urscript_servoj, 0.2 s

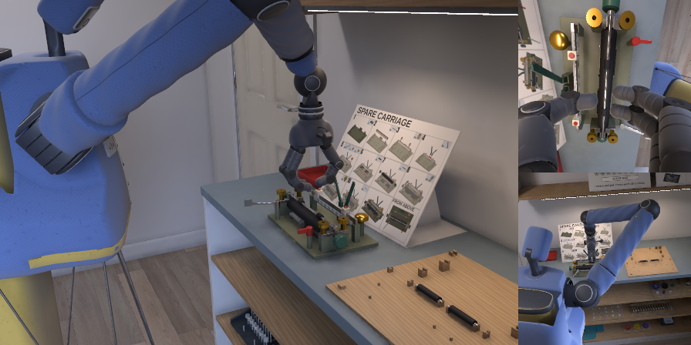R joints 128 34 -120 122 -67 22 -17, 639 -145 129, 0 0 -100, -98 -20 0, 18, tips 0 -21 158, 15 20 160, -15 20 160. Torso joints 587. Base. Camera 323 -1454 597, 13 94 -30, 99 -15 -5
servoj([2.2383, 0.5894, -2.0948, 2.1300, -1.1776, 0.3904, -0.2977])
rq_move(224)
set_thumb([0.000, -0.021, 0.158])
set_index([0.015, 0.020, 0.160])
set_middle([-0.015, 0.020, 0.160])
set_torso([0.587])
set_base([0.000, 0.000, 0.0000])

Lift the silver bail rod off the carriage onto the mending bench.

servoj([2.2315, 0.5884, -2.0955, 2.1322, -1.1745, 0.3827, -0.2937])
set_index([0.015, 0.019, 0.160])
set_middle([-0.015, 0.019, 0.160])
set_base([0.000, 0.000, 0.0002])
